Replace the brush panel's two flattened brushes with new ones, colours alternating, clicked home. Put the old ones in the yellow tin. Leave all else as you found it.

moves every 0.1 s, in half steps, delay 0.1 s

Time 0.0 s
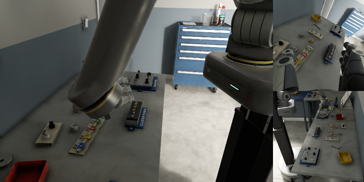C526 R474579394490551585593474526153t500408676i530590678m500590678r470590678e526456340

hold
Ri500503499r500503499
Ri500513494r500513494
Ri500520490r500520490
Ri500527483r500527483
Ri500521485r500521485
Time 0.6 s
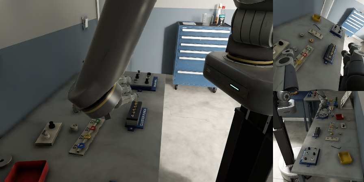C526 R474579394490551585593474526153t500408676i530606671m500590678r470606671e526456340

Ri500513490r500513490
Ri500507494r500507494
hold
Rt500501500m500499500
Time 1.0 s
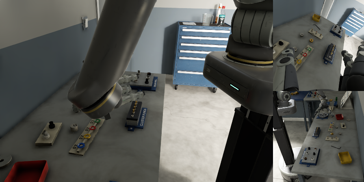C526 R474579394490551585593474526153t500407676i530624658m500590678r470624658e526456340

R500500500497514521500t500509500m500491500
R500500500494534556500t500512500m500488500
R500500500492544576500t500511499m500489499
R500500500490546579500t500509499m500490499
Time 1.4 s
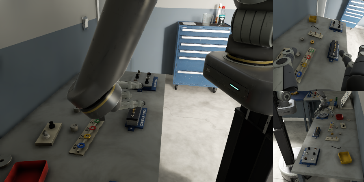C526 R474579394490551585599503510139t500417677i530625657m500579679r470625657e527457339

R500500500490548579500t500507500m500489500
R500498500490548579500t500507500m500488500
R500498500490548579500t500507500m500488500
R502500501490548579500t500507500m500488500
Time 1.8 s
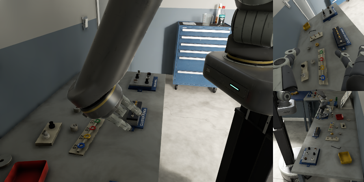C526 R474579394490551585576559473116t500426676i530625657m500565678r470625657e529458335

R502500501490548579500t500508500m500488500
R500500500490548579500t500508499m500488500
R500500500490548579500t500509499m500488500e518514471
R500500500492548580500t500509500m500488500
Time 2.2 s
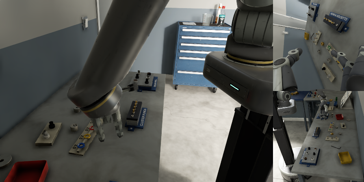C526 R474579394490552585514585450093t500435676i530625657m500551678r470625657e532459331

R500500500492548580500t500510500m500488500
R500500500490548579500t500510500m500488500
R500500500490546579500t500510500m500488500
R500498500490546579500t500511500m500490500
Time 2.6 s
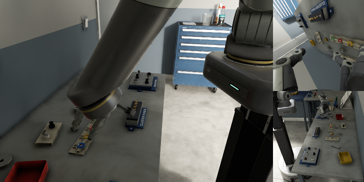C526 R474579394490551585444568453067t500446676i530625657m500536678r470625657e537463324

R500498500490548579500t500512500m500495500
R502500501490548579500t500512500m500496500
R500500500490548579500t500512500m500498500
R500500500490548579500t500512500
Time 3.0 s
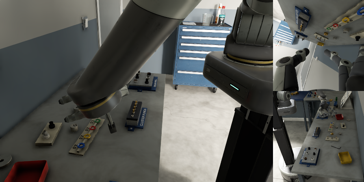C526 R474579394490551585403516479047t500459676i530625657m500528678r470625657e541468318

R501500510490536559500t500504499i500499501m500493498r500499501
R506500526489518528500t500515496i500494505m500474491r500494505
R512502548483510509500t500503499i500499500m500497499r500499500
R517502569477510508500t500514497i500497503m500488496r500497503
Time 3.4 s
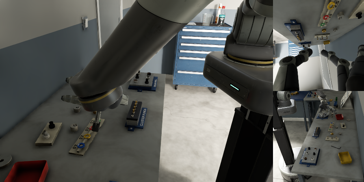C526 R475579398491555583402479503019t500471674i530622659m500513674r470622659e544470315

R519502581472512509500t500499502i500503497m500515505r500503497
R522502588470514509500
R522502592467514509500t500495502
R520502591467514509500i500503497r500503497
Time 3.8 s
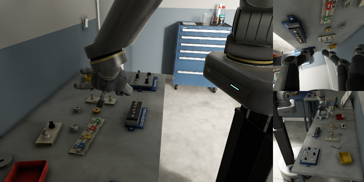C526 R479580416494571570405475518029t500472675i530620661m500524678r470620661e537458328

R521502590469514510500i500503497m500502500r500503497
R521502585471514511500i500503497r500503497e473450611
R520502580474514510500e480460606
R517502569477512508500i500506494r500506494e488464603
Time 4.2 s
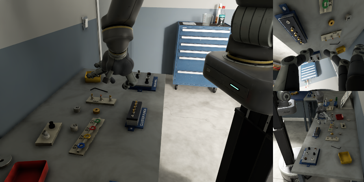C526 R484581435495585553410473534033t500471676i530618663m500527678r470618663e529445352

R514502561478510506500e495468603
R515502556480508507500e501472601
R514502553483508506500e506476597
R513502551483508506500e511480591
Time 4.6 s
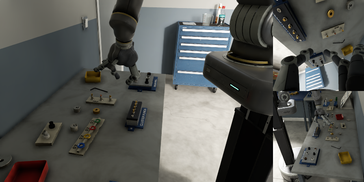C526 R487582449494592539414475545034t500471676i530619662m500528678r470619662e528439375

R511500550483508506500e515484588
R511500550483508506500e518488588
R513502551483508506500e520492584
R513502551483508506500e520496580
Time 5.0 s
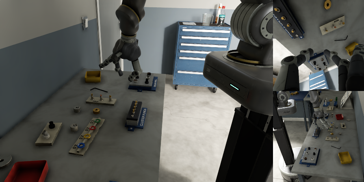C526 R490583459492596528418478553034t500471676i530619662m500528678r470619662e530435394

R512502552483508506500e519500577
R516502557480510507500e517506576
R519504565477510508500e511512575
R519504572475510509500e505520574
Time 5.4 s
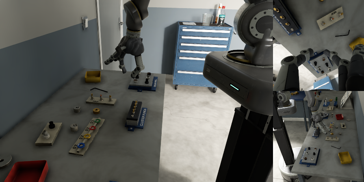C526 R493583472489598514424482562034t500471676i530619662m500528678r470619662e534436411

R520506580472512509500e504530583
R522510588471514511500e509538594
R524518596473514512500
R524526596474514510500
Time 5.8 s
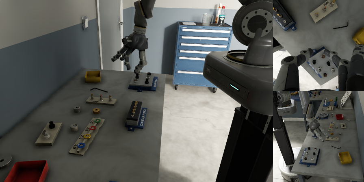C526 R497585490482598495431491572034t500471676i530619662m500528678r470619662e535442430

R524534589477512508500e519564602
R519534572483508506500
R516526550490506506500
R508516527
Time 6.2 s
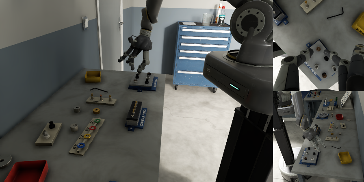C526 R502592508476595481437500578034t500471676i530619662m500528678r470619662e538456451

R501506510499502502500
R501502503
hold
hold
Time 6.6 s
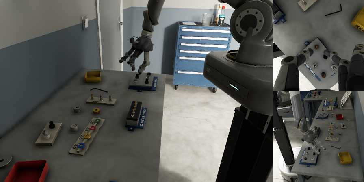C526 R502594510474594480438500579034t500471676i530619662m500528678r470619662e539460456

hold
R497506496503500495500t500501500m500498500
R496512495509500489500t500505499i500504496m500491498r500504496
R492520489514500483500t500503500i500505495m500495499r500505495
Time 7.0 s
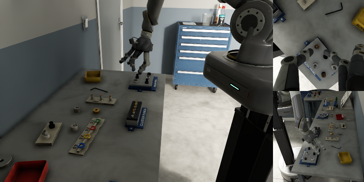C526 R502595510477595481438500579032t500471676i530619662m500526678r470619662e538460455

R492526486517500477500t500500501i500506495m500501500r500506495
R492530486518500476500t500498500
R491530488519500478500
R493534492512500486500t500499500
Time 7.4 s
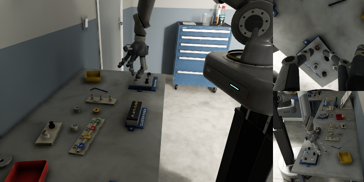C526 R501601508493600494438500579029t500472676i530623659m500525678r470623659e527461447

R497534496506500494500
R502530501
R502520501
hold
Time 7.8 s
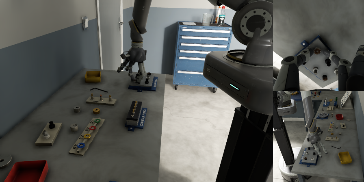C526 R500608507497600498438500579031t500472676i530624657m500525678r470624657e521465444

R499506497
hold
hold
Rt500504500m500496500
hold
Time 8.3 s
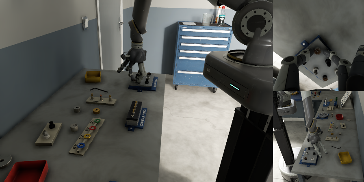C526 R500608507497600498438500579030t500472675i530624657m500525678r470624657e521466445

Rm500496500
Rt500504500m500496500
Rt500504500m500496500
Rm500496500
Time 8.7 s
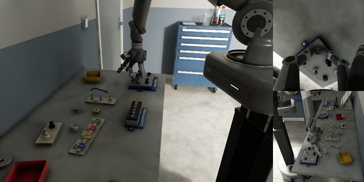C526 R500608507498600497438501579023t500475676i530624657m500520678r470624657e521466445

Rt500504500m500496500
Rt500504500m500496500
Rt500499500m500500501
Rt500514495i500498501m500479491r500498501
Rt500528487i500495504m500460476r500495504
Rt500538479i500493506m500449462r500493506
R500500500t500537480i500492506m500450464r500492506
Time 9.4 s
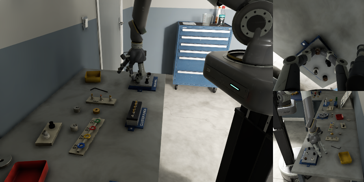C526 R500608507497600498438500579014t500478675i530621660m500515677r470621660e521466445

R500490500i500492506r500492506
R500480500500500500500i500492506r500492506
R501474498i500492505r500492505
R500476500i500492505m500449464r500492505
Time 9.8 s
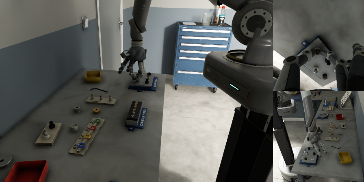C526 R500605507497600498438500579013t500479674i530611668m500515677r470611668e521464444

R499478502i500492505r500492505
R500484500i500492505r500492505
R501492498
hold
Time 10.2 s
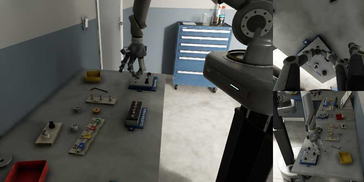C526 R500601507497600498438500579013t500479674i530601674m500515677r470601674e522462442

hold
R497482501t500533483m500451467
R492464502499504502500t500529487m500457474
R468458512498512508500t500524490i500499500m500464480r500499500
R445462524497522514500t500519493m500471485
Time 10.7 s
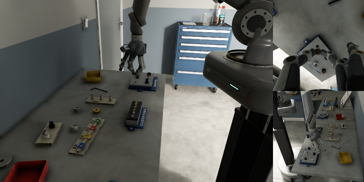C526 R499597507497600498439500579013t500479674i530599675m500515677r470599675e523459441

R432472531495528518500t500516494i500499500m500475488r500499500
R430480532494528519500t500514495i500498501m500477490r500498501
R431490530495530522500t500513496m500479491
R433496529496530523500t500512496i500498501m500481491r500498501
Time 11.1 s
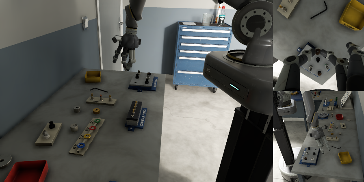C526 R485590513484599496456497590014t500478675i530597676m500515677r470597676e524461443

R433500529496530523500i500499500m500482492r500499500
R434502528495530522500t500511496
R434502528496530520500i500499500m500483492r500499500
R433504529497530521500m500483493
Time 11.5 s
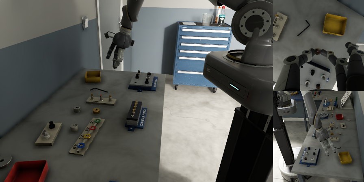C526 R469590520467594497479495598015t500478675i530595676m500515678r470595676e523466448

R428510531496530523500
R422518532496530520500m500484493
R421528534496526519500
R426532530497522517500t500510497
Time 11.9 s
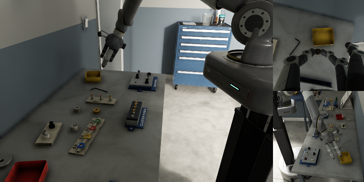C526 R453591527454589503502498600015t500478675i530594676m500516678r470594676e521474452

R447526521500516512500
R468518512501510507500
R485510506
R495504504
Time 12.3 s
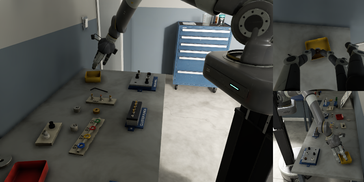C526 R440597532447585507514500599015t500478675i530594676m500516678r470594676e518485454

hold
R500500500502500501500
hold
hold
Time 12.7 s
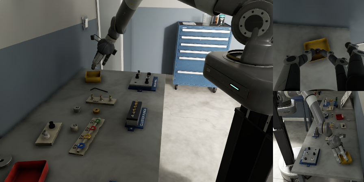C526 R440598532447584508515500599015t500478675i530594676m500516678r470594676e518486455

R500502500500496500500
R498506499500490500500
R498512499500482500500
R498516499500476500500
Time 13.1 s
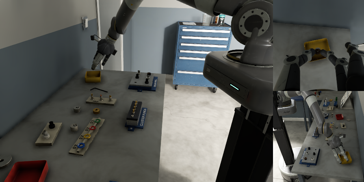C526 R440598532446584506511500599015t500478675i530594676m500516678r470594676e518487455

R498522499499474502500
R497524501499476502500
R499534502500484500500
R498540499500492500500
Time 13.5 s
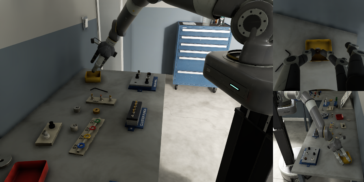C526 R439603532446584496492500600015t500478675i530594676m500516678r470594676e520496461

R499536497
R500526500t500508497m500488495
R502514501t500503499m500496498
Rt500499500m500501500
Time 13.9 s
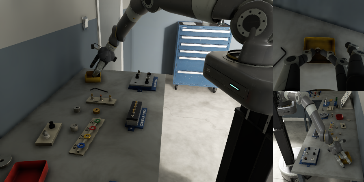C526 R439610532446584494489500599015t500477675i530594676m500516678r470594676e520503463

Rt500498500m500502500
Rt500496500m500502500
Rm500502500
Ri500502499m500502500r500502499
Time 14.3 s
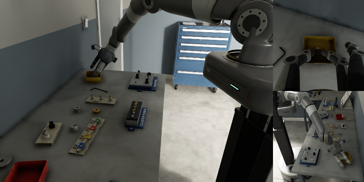C526 R439611532446584494489500599020t500475675i530594676m500519678r470594676e520503463

Rt500501500i500515492m500504500r500515492
Rt500501500i500520489r500520489
Ri500520488r500520488
Ri500515489r500515489
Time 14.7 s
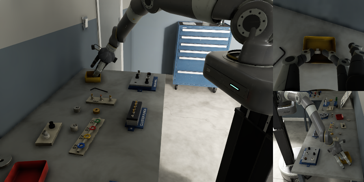C526 R439611532446584494489500599025t500474675i530607670m500522678r470607670e520503463

Ri500510492m500501500r500510492
hold
R500496500i500505496r500505496
R500480500
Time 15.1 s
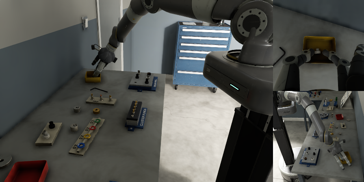C526 R439611532446584494489500599026t500474675i530622660m500523678r470622660e520503463

R499460497t500498500i500502498m500502500r500502498
R497440480500496500500e491448479
R496428459500492500500
R492430432501490498500i500503497r500503497
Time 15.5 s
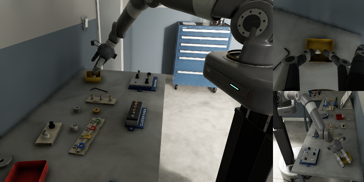C526 R439603530446584493488500599028t500473675i530622659m500525678r470622659e520496460

R493442414499486497500
R489464400499482497500
R489482393499482497500
R488494390499482497500
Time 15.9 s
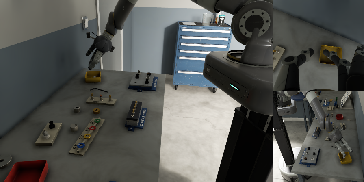C526 R437591512447584489478499598030t500473675i530622659m500525678r470622659e518478451

R490498391499480497500
R490500391499480497500
R490500391499480497500
R490500391499480497500
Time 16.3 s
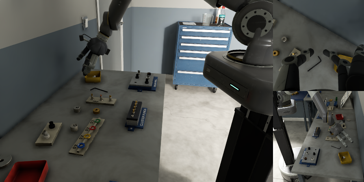C526 R435590488450585482464499593030t500473675i530622659m500525678r470622659e517467442

R490500394501482498500
R489500393501482498500
R490500391499480497500
R490498391499480497500
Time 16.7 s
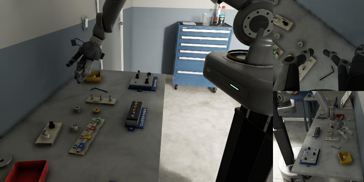C526 R433590464454586476451499587030t500473675i530622659m500525678r470622659e516461433

R490500394499482497500
R489500393499482497500
R489500393501482498500
R490500391501482498500
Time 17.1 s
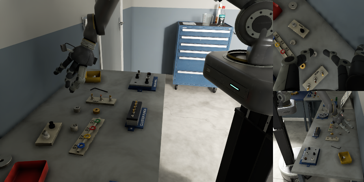C526 R430590439460586470439500580030t500473675i530622659m500525678r470622659e514457424

R490502391501482498500
R490512394501482498500
R489520396499484497500e478510458
R491532406498488499500e476516461
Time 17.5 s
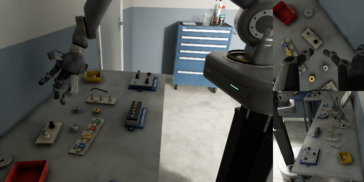C526 R428591415465587466429499570030t500473675i530622659m500525678r470622659e512456415

R491536417500490500500e477520471
R496530441500492500500
R498520467
R499510486
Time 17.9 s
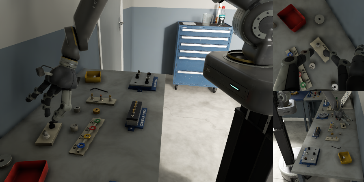C526 R426598397469588463423500564030t500473675i530622659m500525678r470622659e507460408

R498502495500500500500
R501500498
hold
hold
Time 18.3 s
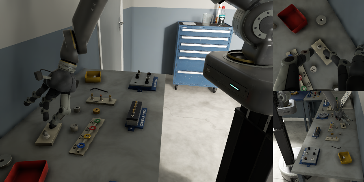C526 R426599395469588463423500564030t500473675i530622659m500525678r470622659e506460407

hold
R489512491t500501500i500502498m500497499r500502498
R479526484t500504499i500500499m500492498r500500499
R477538483t500501500i500503498m500497499r500503498
R483542486t500505499i500501499m500492498r500501499
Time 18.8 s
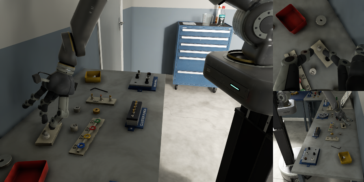C526 R424602393469588463423500564026t500474675i530621661m500522677r470621661e504463407

R492536493t500500501i500505496m500503501r500504497
R498526499r500505496
R500512500r500504496
hold
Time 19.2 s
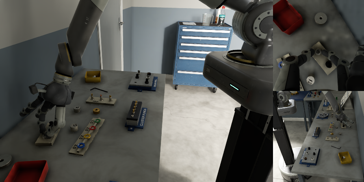C526 R422610391469588463423500564023t500475676i530624658m500521677r470623659e500470407

Ri500502498r500503497
Rt500504500i500502498m500497501r500503497
Rt500505500m500496501
Rt500505500i500502498m500495500
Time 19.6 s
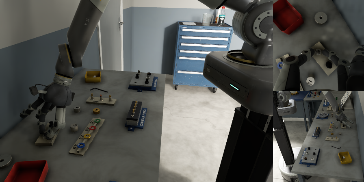C526 R422611391469587463423500564023t500476676i530623659m500522678r470621660e500470407

Rt500505500m500494500
Rt500505500m500494500
Rt500505500m500494500
Rt500502500m500498500
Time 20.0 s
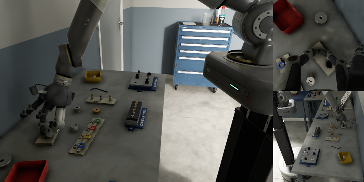C526 R422610391469587463423500564011t500482676i530622659m500516679r470620661e500470407

Rt500504498i500501499m500493497r500503497
Rt500508496i500498502m500486493r500499500
Rt500511495i500494505m500481491r500496503
Ri500492506m500483492r500494504
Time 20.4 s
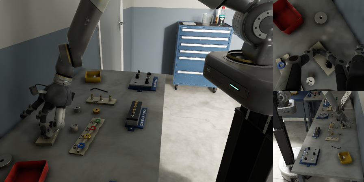C526 R422611391469587463423500564008t500483675i530620661m500514678r470617664e500470407

Ri500492506m500483493r500496503
Ri500494504r500498502
Ri500498501
Rr500499500
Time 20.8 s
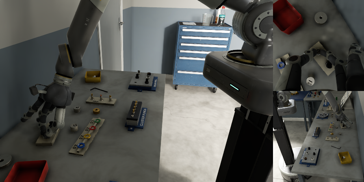C526 R422611391469587463423500564008t500483675i530607671m500514678r470609670e500470407

R500498500
R500482500i500504497r500497502
R504464505r500494503
R515444522500502500500
